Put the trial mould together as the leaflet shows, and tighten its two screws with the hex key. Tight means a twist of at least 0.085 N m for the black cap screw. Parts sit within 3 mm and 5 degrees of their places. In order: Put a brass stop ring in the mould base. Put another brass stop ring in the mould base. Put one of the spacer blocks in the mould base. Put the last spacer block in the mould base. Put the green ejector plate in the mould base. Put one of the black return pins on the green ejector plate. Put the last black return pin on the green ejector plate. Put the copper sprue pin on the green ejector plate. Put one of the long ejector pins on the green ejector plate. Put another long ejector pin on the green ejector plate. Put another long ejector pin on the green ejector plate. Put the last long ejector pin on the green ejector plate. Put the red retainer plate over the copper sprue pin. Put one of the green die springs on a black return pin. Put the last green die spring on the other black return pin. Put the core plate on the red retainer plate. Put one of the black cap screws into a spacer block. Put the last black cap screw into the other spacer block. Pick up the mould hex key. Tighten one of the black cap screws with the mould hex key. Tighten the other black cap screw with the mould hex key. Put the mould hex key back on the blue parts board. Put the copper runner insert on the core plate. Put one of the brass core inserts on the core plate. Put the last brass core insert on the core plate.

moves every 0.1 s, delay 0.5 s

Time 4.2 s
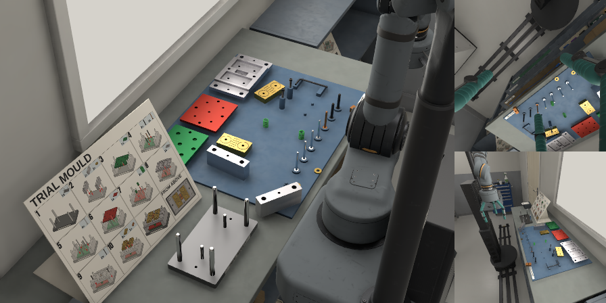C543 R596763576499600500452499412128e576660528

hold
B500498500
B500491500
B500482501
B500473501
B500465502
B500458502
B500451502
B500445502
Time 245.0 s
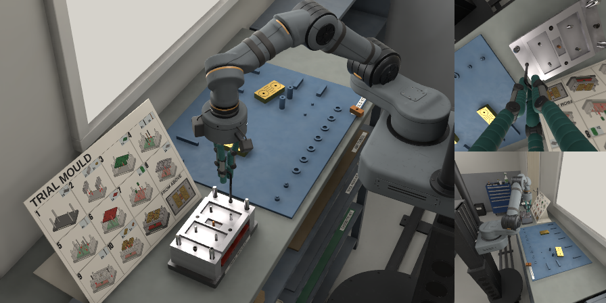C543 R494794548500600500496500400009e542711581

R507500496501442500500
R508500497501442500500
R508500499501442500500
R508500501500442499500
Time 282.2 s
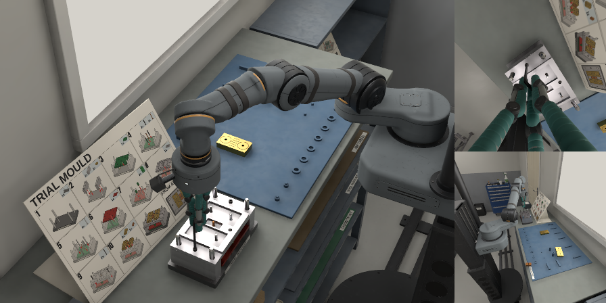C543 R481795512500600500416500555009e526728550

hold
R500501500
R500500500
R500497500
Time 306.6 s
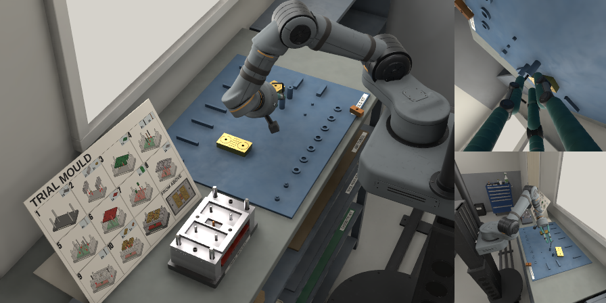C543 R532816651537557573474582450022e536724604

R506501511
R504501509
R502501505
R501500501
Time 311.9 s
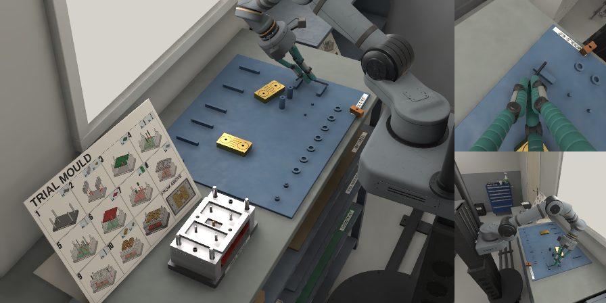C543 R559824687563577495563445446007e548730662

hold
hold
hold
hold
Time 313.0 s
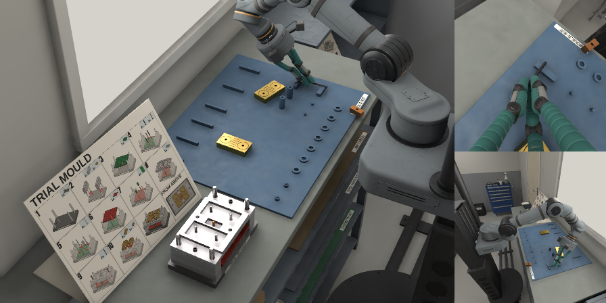C543 R559827687564577494563444446007e547732662

R500494500
R501486500
R506477495502503503500
R512471489504506506540
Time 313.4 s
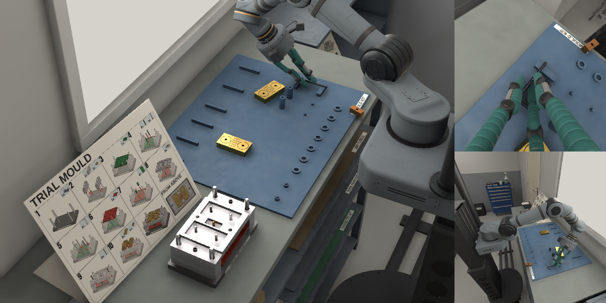C543 R559827687564577494563444446022e547732662

R523478481507510511540
R533492473510515516540
R538500468511519519500
R538502466510520520500
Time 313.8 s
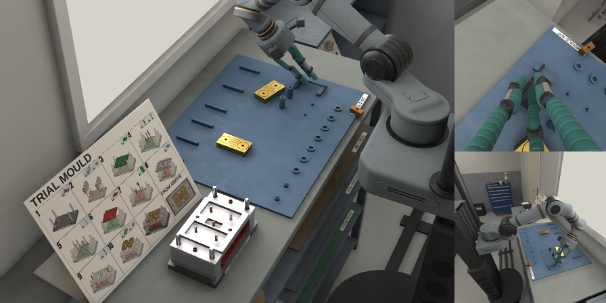C543 R559823687563577494563444446022e547730662

R537503466507521521500
R536503467505521521500
R531503473503518517500e559484480
R524504480501514513500e547493487
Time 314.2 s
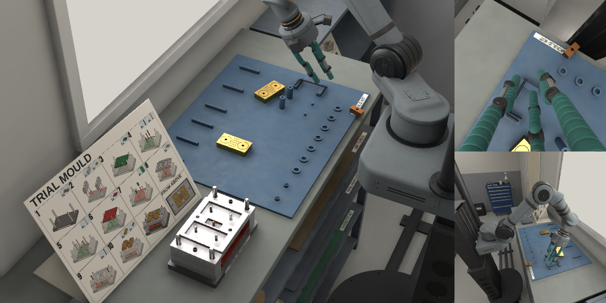C543 R570816678546589496560465428041e564710655

R519505484500511510500e540499490
R513508488500508507500e528503495
R508510492499505505500e514505501
R503508496499503503500e505504503
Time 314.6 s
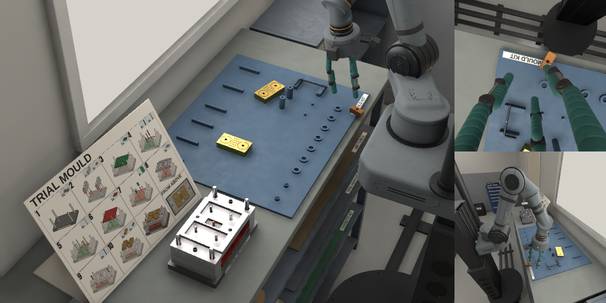C543 R586817663516599498542492410063e593694643

R499503500499501501500
hold
hold
R500506501
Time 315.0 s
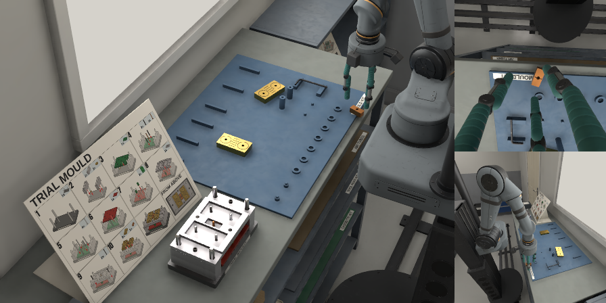C543 R594820657502600500528499404063e611693638

R500512501
R500513501500500501500e496509508
R500511500e498508505
R501506499e498504503
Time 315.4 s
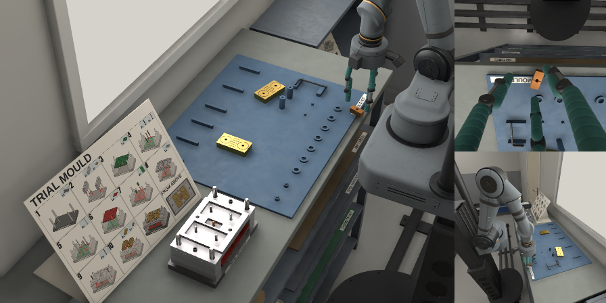C543 R594821656501600499527498404063e612694639

R500502500e500502501
Re501501500
R500500500500500500481
hold
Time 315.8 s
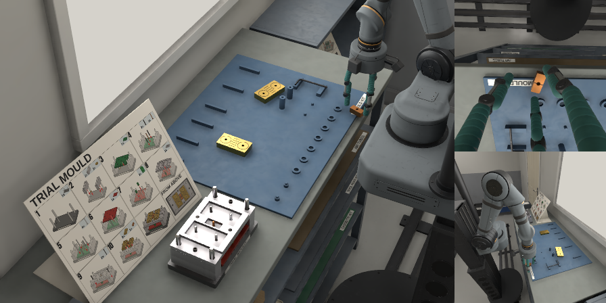C543 R594826657500600498527499404063e610696642

hold
hold
hold
hold
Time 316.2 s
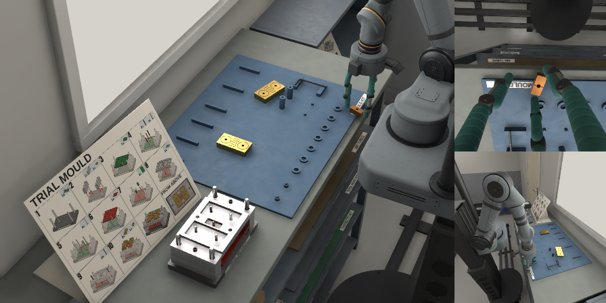C543 R594827656500600499527499404063e610697642

hold
hold
R499492498500500500490
R495484494e512493483
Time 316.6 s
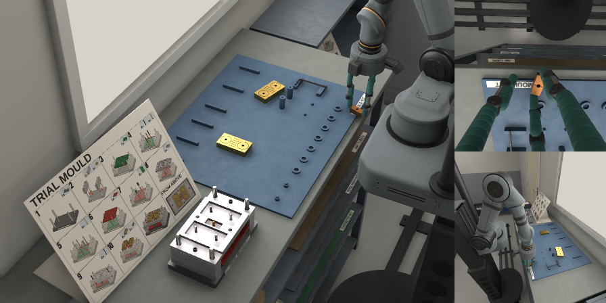C543 R594827656500600499527499404048e610697642

R486480483500499500500e511492475
R478478472500498500500e505491473
R471481465500497500500e501493473
R467486460499497500500
R466489457498497500500
R465491457498497500500
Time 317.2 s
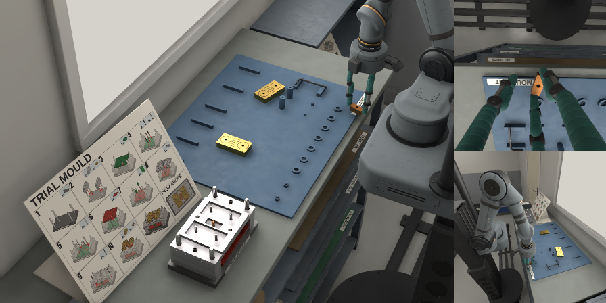C543 R593823656500600499527499404047e612696639

R464492458
R465491457499498501500
R466491457499497501500
R465491458498497501500
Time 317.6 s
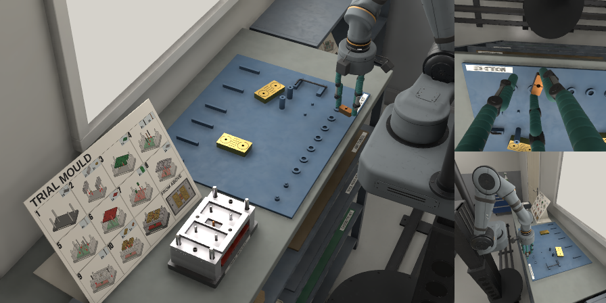C543 R581815641501600501530500405047e612692627

R465491458498497500500
R465491457499497500500
R465491457500497500500
R465491458500497501500
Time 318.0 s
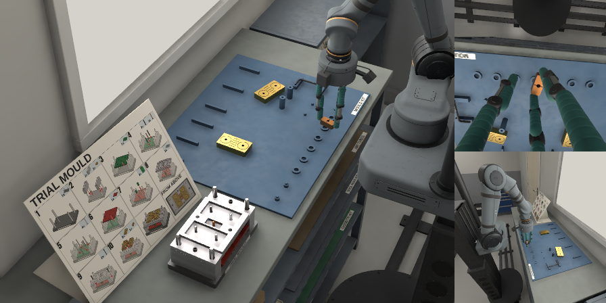C543 R566811623501600500534500406047e604692621

R466491459499497501500
R466491459499497501500
R466491459499497501500
R466491459
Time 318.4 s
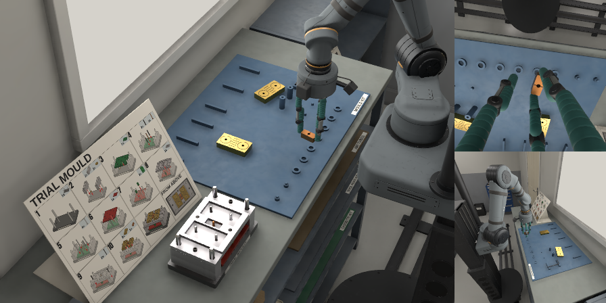C543 R551807605501600500538499407047e593693616

R465491459500497501500e472513477
R466491459500497501500
R466491459499497501500
R465491459499497501500
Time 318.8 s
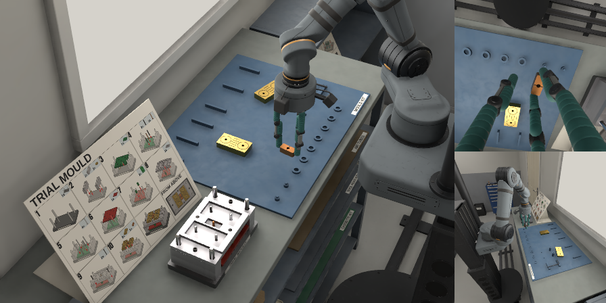C543 R533802584501600500543499410047e575697606

R466492459500497501500
R466493459500497501500
R466495458500498501500
R466499459500498501500
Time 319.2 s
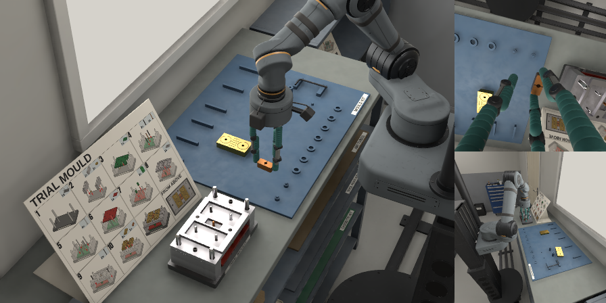C543 R520799568501600500546499411047e565701598

R469509464500497501500
R475518470
R485521482499499502500
R493518493
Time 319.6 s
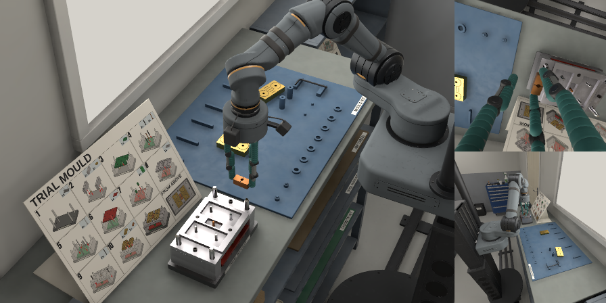C543 R505795550502600500550499413047e550707584

R499509500
hold
hold
R500500500
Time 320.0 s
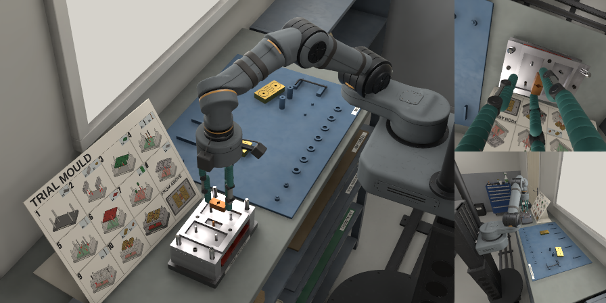C543 R491800532502600501553499415047e535718568

hold
R500501500501500498500
R499502500503500497500
R499503499504500497500
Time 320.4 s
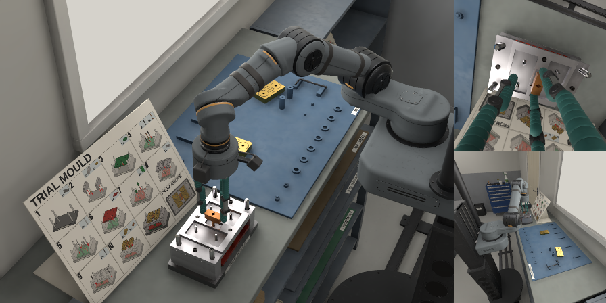C543 R490804532501600500553499415047e535719568

R499504498503500498500
R499504500502499499500
R500504501
R501503500
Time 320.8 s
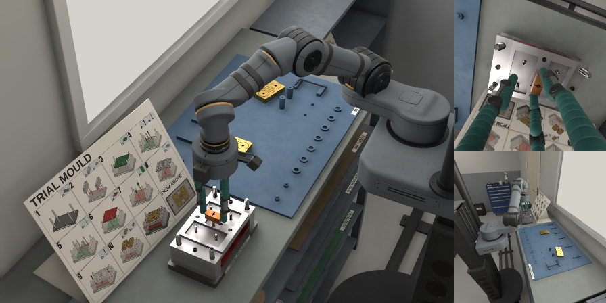C543 R490804532502600500553499415047e534719568

R502502500
R502502500
R501502501
R500502501
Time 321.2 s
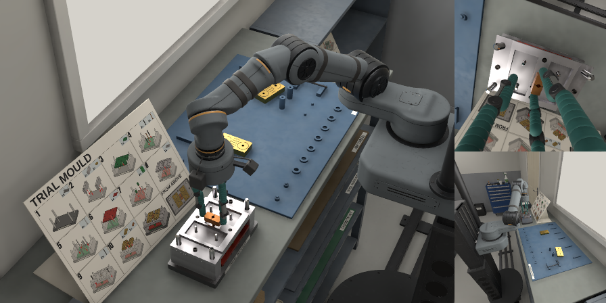C543 R489806531506600505553501415047e531721564

R500502500
R499501500
hold
R498501501
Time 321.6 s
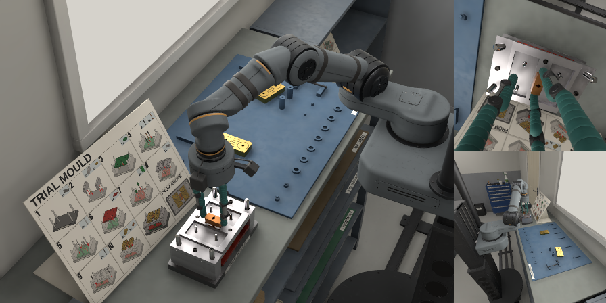C543 R490807532505600505553501415047e532722564

R498501501
R498501500
R498500499
R498501498
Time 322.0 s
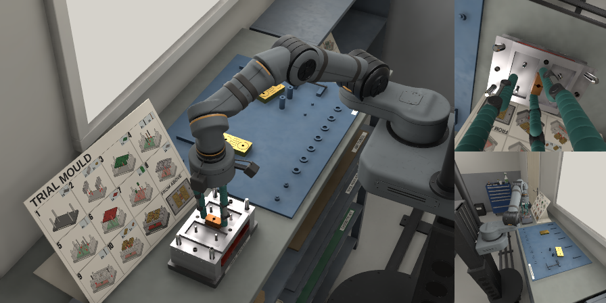C543 R490808532506600505553501415047e531722564

hold
R499500498
hold
R500500499
